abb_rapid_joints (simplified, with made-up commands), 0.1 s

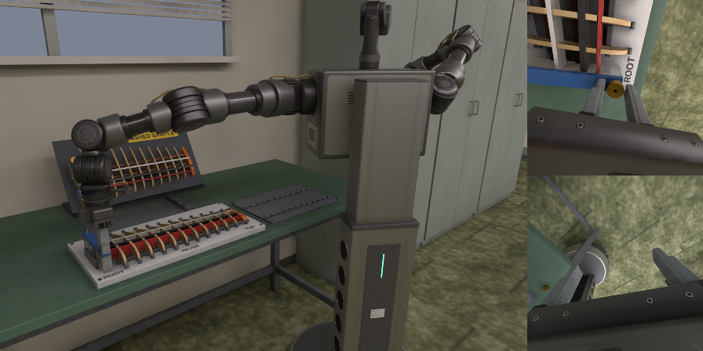R joints -48 140 30 110 -52 19 142, 492 -386 1029, 0 0 -100, 13 -99 0, 110. L joints 88 130 -116 42 -72 20 121, -217 791 910, -1 -1 -100, -90 -43 1, 31. Torso joints 771. Base. Camera -1174 512 1383, 95 -14 -29, -14 -99 0
T_ROB_R: MoveAbsJ [-48.5,139.9,30.0,109.9,-52.2,19.1,142.2], v10, fine, tool0;
T_ROB_R: g_MoveTo 110.0;
T_ROB_L: MoveAbsJ [88.4,130.3,-116.0,42.5,-72.1,20.0,120.6], v10, fine, tool0;
T_ROB_L: g_MoveTo 30.7;
Set_torso [771.3];
Set_base [0.0,0.0,0.0];

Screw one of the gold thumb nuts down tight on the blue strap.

T_ROB_R: MoveAbsJ [-48.6,139.9,30.1,109.9,-52.1,19.0,142.3], v20, fine, tool0;
T_ROB_L: MoveAbsJ [89.5,129.8,-115.8,40.4,-73.2,19.6,141.4], v100, fine, tool0;
Set_torso [772.8];
